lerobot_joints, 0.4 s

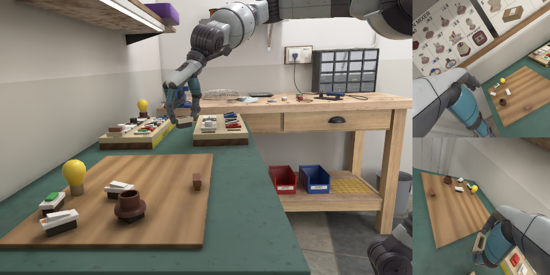R joints 124 48 -116 109 71 -38 34, 721 -111 112, 0 0 -100, 78 62 0, 31, tips 21 23 153, 22 91 155, 9 56 78. L joints 87 62 -28 123 70 -105 44, 610 331 411, 0 -1 -100, -100 0 0, 119, tips 22 14 152, 30 -130 154, 6 -130 154. Torso joints 481. Base. Camera 586 748 261, 8 -97 -24, -100 -7 -4
{"right_j1.pos": 123.8, "right_j2.pos": 47.6, "right_j3.pos": -115.7, "right_j4.pos": 109.2, "right_j5.pos": 71.0, "right_j6.pos": -37.8, "right_j7.pos": 33.6, "right_grip.pos": 26, "right_thumb_x.pos": 21.2, "right_thumb_y.pos": 22.7, "right_thumb_z.pos": 153.2, "right_index_x.pos": 21.9, "right_index_y.pos": 91.1, "right_index_z.pos": 154.5, "right_middle_x.pos": 8.7, "right_middle_y.pos": 56.2, "right_middle_z.pos": 78.4, "left_j1.pos": 86.9, "left_j2.pos": 61.7, "left_j3.pos": -27.6, "left_j4.pos": 123.2, "left_j5.pos": 70.1, "left_j6.pos": -105.1, "left_j7.pos": 43.9, "left_grip.pos": 100, "left_thumb_x.pos": 21.5, "left_thumb_y.pos": 13.7, "left_thumb_z.pos": 151.9, "left_index_x.pos": 29.9, "left_index_y.pos": -129.6, "left_index_z.pos": 153.6, "left_middle_x.pos": 5.8, "left_middle_y.pos": -130.1, "left_middle_z.pos": 154.5, "t1.pos": 480.8, "forward.pos": 0.0, "left.pos": 0.0, "turn_left.pos": 0.0}

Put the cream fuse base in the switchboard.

{"right_j1.pos": 117.2, "right_j2.pos": 56.6, "right_j3.pos": -109.0, "right_j4.pos": 122.4, "right_j5.pos": 47.4, "right_j6.pos": -59.2, "right_j7.pos": 71.5, "right_grip.pos": 13, "right_thumb_x.pos": 22.4, "right_thumb_y.pos": 41.2, "right_thumb_z.pos": 150.1, "right_index_x.pos": 24.5, "right_index_y.pos": 72.3, "right_index_z.pos": 150.7, "right_middle_x.pos": 8.7, "right_middle_y.pos": 55.7, "right_middle_z.pos": 78.7, "left_j1.pos": 86.9, "left_j2.pos": 61.6, "left_j3.pos": -27.7, "left_j4.pos": 123.1, "left_j5.pos": 69.9, "left_j6.pos": -105.1, "left_j7.pos": 43.8, "left_grip.pos": 100, "left_thumb_x.pos": 21.5, "left_thumb_y.pos": 13.7, "left_thumb_z.pos": 151.9, "left_index_x.pos": 29.9, "left_index_y.pos": -129.6, "left_index_z.pos": 153.6, "left_middle_x.pos": 5.8, "left_middle_y.pos": -130.1, "left_middle_z.pos": 154.5, "t1.pos": 481.1, "forward.pos": 0.0, "left.pos": -0.1, "turn_left.pos": 0.0}
